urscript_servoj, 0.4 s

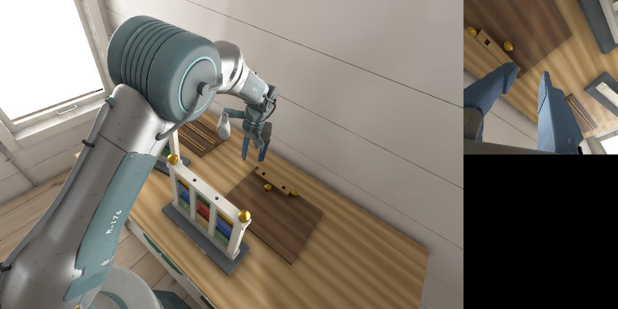R joints -1 40 86 0 54 -28, 651 6 920, 0 0 -100, -47 88 0, 42. Torso joints 144. Base. Camera 141 -202 1500, 60 32 -73, 56 -82 11
servoj([-0.0089, 0.6936, 1.5010, 0.0010, 0.9435, -0.4863])
rq_move(137)
set_torso([0.144])
set_base([0.000, 0.000, 0.0000])

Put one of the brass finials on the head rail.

servoj([0.1135, 0.8445, 1.3945, -0.0065, 0.8920, -0.2154])
